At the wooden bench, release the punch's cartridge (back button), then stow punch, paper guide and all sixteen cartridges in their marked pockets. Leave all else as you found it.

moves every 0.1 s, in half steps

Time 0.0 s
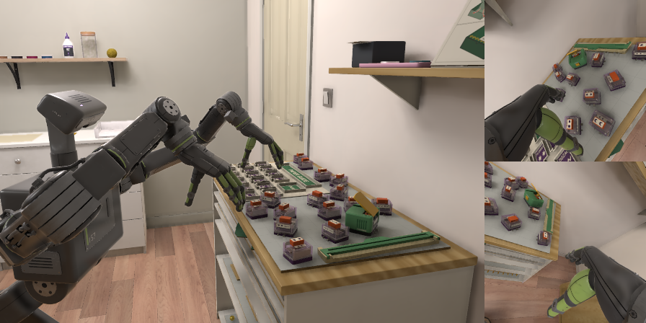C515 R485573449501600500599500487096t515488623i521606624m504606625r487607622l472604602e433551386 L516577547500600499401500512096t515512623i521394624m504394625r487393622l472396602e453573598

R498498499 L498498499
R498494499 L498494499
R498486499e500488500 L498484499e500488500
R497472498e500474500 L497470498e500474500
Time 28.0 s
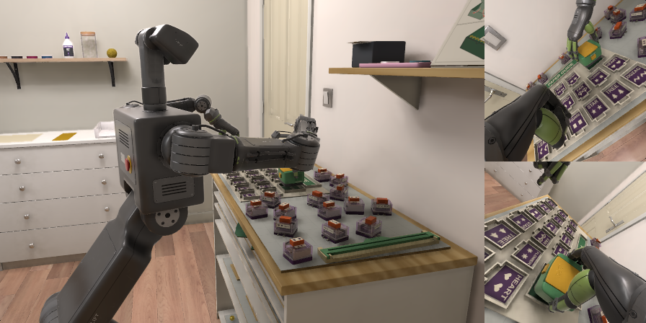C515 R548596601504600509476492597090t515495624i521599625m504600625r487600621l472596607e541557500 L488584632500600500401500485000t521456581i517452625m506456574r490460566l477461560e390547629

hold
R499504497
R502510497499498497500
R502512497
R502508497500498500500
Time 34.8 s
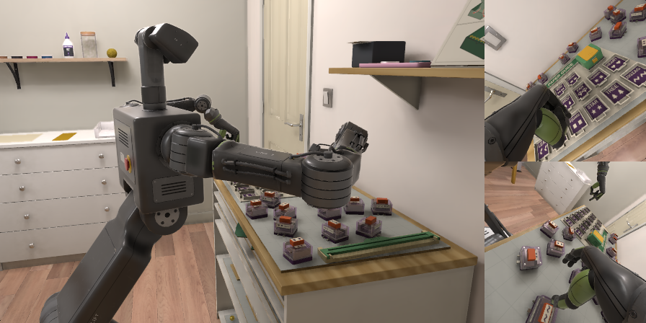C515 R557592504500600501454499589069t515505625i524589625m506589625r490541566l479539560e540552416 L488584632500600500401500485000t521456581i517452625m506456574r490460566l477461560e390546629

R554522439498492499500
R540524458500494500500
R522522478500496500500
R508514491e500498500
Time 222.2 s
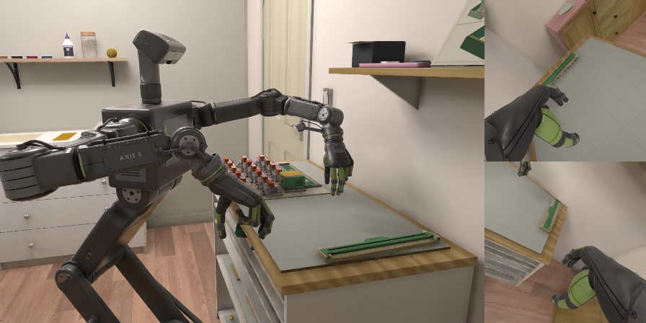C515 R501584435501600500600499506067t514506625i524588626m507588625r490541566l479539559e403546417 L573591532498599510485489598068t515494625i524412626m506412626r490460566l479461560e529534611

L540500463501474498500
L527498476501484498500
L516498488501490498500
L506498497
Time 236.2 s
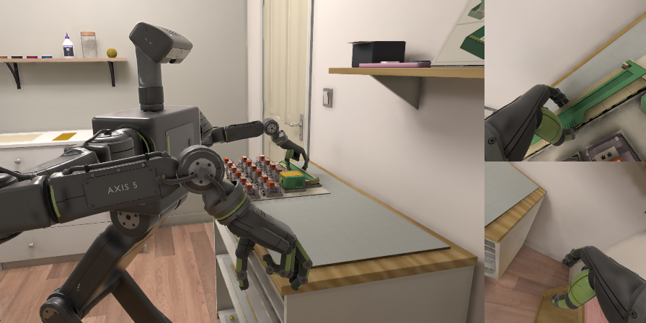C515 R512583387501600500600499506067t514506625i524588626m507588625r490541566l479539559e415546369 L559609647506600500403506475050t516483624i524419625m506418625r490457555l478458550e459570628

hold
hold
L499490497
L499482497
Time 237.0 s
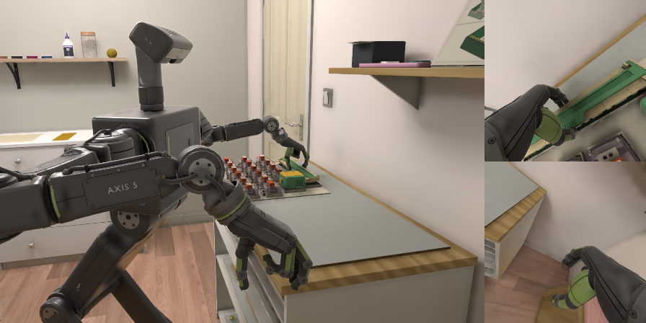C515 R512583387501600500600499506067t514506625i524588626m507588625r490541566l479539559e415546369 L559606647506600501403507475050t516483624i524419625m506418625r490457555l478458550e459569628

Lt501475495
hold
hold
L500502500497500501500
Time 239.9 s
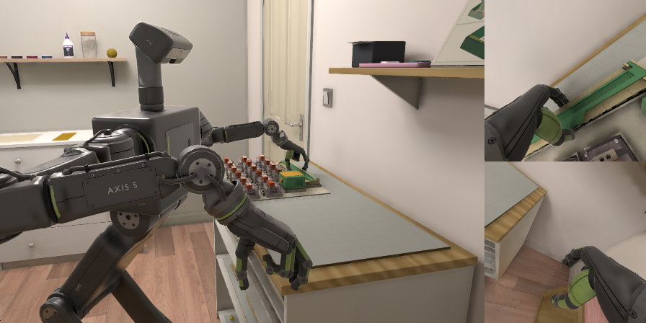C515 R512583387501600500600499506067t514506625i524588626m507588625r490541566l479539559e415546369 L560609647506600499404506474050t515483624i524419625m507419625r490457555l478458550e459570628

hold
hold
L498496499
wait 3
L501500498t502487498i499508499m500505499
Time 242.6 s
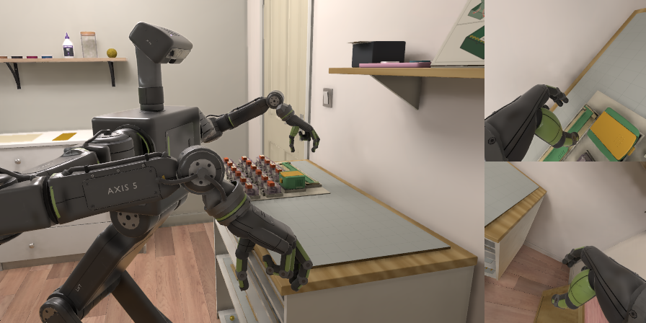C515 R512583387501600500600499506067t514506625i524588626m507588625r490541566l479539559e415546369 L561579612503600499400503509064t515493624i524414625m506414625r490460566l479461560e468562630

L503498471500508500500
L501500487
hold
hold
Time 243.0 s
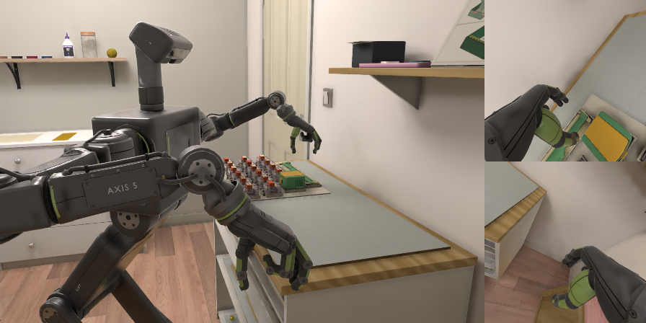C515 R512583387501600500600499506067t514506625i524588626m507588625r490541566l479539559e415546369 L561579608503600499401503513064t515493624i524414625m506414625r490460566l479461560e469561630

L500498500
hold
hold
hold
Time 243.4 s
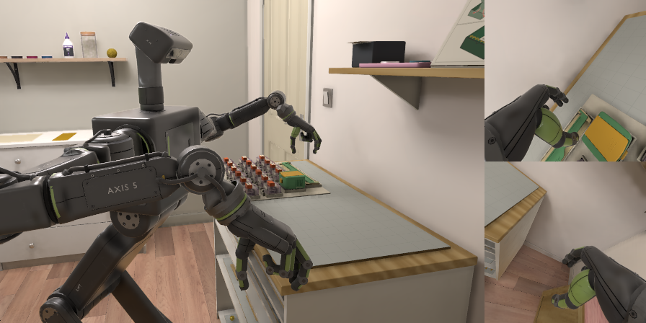C515 R512583387501600500600499506067t514506625i524588626m507588625r490541566l479539559e415546369 L561579608503600498401503512064t515493624i524414625m506414625r490460566l479461560e469561630

hold
hold
hold
hold
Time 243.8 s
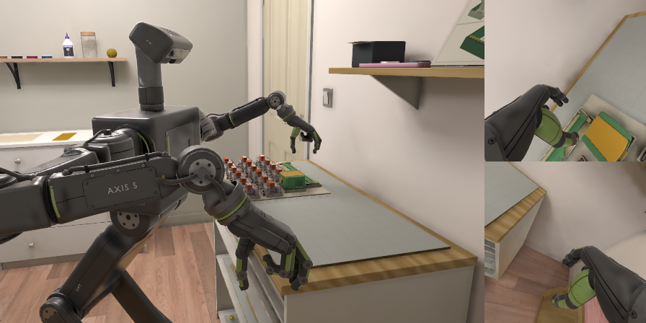C515 R512583387501600500600499506067t514506625i524588626m507588625r490541566l479539559e415546369 L561579608503600498401503512064t515493624i524414625m506414625r490460566l479461560e469561630

done
